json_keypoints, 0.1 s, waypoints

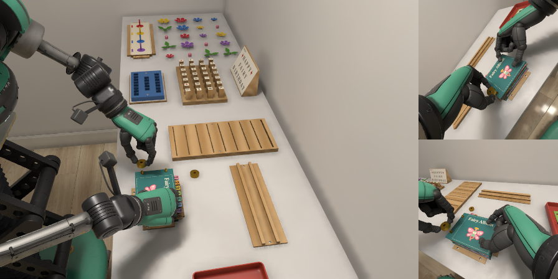R 461 -189 60, -8 67 -74, 99 12 1, 25, tips 17 20 124, 17 76 125, 6 43 70, -10 40 62, -21 39 56. L 424 -83 89, -1 -1 -100, -93 37 0, 8, tips 15 -31 124, 15 -64 124, 7 -45 63, -10 -43 56, -22 -42 51. Base. Camera 502 -804 719, 10 78 -62, 99 -11 2
{"right": {"points": [469.8, -269.5, 148.1, 438.3, -191.5, 59.5, 483.0, -186.2, 59.7], "thumb": [17.3, 19.6, 123.9], "index": [16.6, 76.0, 125.4], "middle": [6.4, 43.3, 70.1], "ring": [-9.6, 40.3, 62.0], "little": [-20.6, 39.4, 56.2]}, "left": {"points": [424.5, -82.5, 209.5, 410.5, -78.1, 89.5, 436.7, -88.5, 89.4], "thumb": [15.3, -31.0, 124.0], "index": [15.4, -63.9, 124.3], "middle": [6.7, -44.6, 62.6], "ring": [-10.4, -42.5, 56.0], "little": [-22.0, -42.1, 51.0]}, "base": [0.0, 0.0, 0.000]}

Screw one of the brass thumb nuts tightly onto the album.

{"right": {"points": [468.9, -268.8, 144.6, 431.4, -191.9, 56.0, 486.7, -185.2, 55.8], "thumb": [15.3, 12.6, 124.9], "index": [15.5, 81.3, 125.3], "middle": [6.4, 43.3, 69.3], "ring": [-9.5, 40.5, 61.5], "little": [-20.2, 40.2, 54.7]}, "left": {"points": [425.1, -84.9, 197.5, 414.8, -82.2, 77.6, 433.4, -89.5, 77.5], "thumb": [16.1, -42.6, 120.8], "index": [16.9, -53.8, 121.4], "ring": [-10.1, -42.4, 56.0], "little": [-21.4, -41.7, 51.0]}, "base": [-0.3, 0.1, 0.000]}
